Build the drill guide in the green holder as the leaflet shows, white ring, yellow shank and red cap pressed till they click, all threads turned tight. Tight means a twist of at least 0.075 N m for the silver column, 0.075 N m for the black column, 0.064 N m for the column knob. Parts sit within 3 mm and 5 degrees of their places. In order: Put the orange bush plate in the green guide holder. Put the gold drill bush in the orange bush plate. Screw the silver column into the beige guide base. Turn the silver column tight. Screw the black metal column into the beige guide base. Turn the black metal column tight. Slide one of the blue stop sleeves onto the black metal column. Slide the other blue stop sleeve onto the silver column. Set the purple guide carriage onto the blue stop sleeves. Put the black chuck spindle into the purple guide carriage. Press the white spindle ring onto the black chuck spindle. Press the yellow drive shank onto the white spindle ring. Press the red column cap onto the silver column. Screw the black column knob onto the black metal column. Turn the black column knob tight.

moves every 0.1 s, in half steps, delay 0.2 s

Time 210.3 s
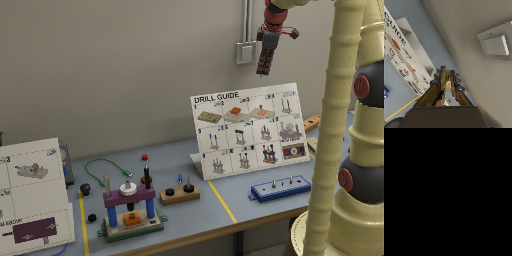C526 R560614592492593536514466593009e592530469

R401490405496476502500
R403500403496476502500
R405504403496476502500
R407510403496476502500
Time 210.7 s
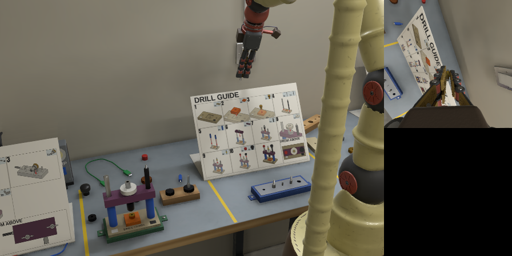C526 R539611572487594533497467594009e590527457

R407516403496476502500
R409520401496476502500
R409522399496476502500
R411522399496476502500
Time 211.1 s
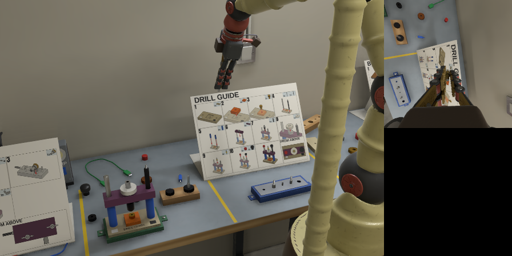C526 R518615552482594529481468593009e590526449

R411522397496474502500
R411522397496474504500
R411520397496476504500
R413520398496476502500
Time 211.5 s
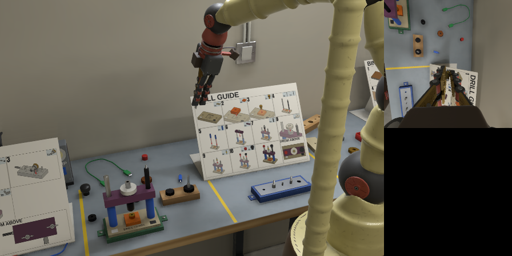C526 R501619533478594525467469589009e589526445

R415520398496476502500
R413522396496476502500
R415522396496476500500
R415522394494476492500
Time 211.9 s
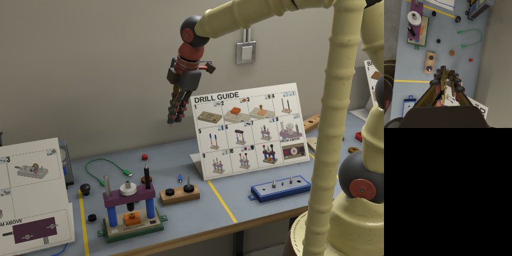C526 R480625509473594519451470581009e585527444

R415522394491476484500
R417526396485476471500
R423532400484478465500
R438542419486482467500
